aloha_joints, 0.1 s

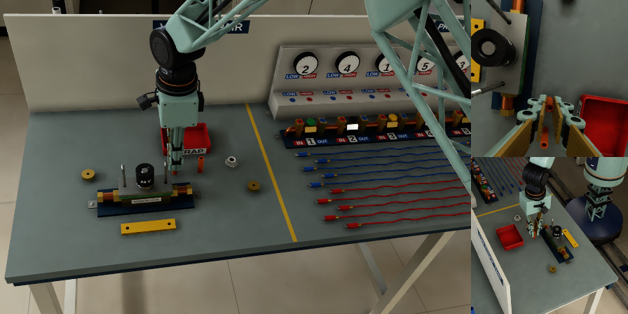R joints -31 53 87 0 40 -58, 782 456 52, 0 0 -100, 100 0 0, 12. Torso joints 157. Camera 5 567 876, 66 -23 -71, -21 -97 12
[-0.546, 0.921, 1.526, -0.002, 0.698, -1.020, 0.07, 0.157]

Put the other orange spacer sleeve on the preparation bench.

[-0.547, 0.923, 1.528, -0.004, 0.690, -1.017, 0.00, 0.157]
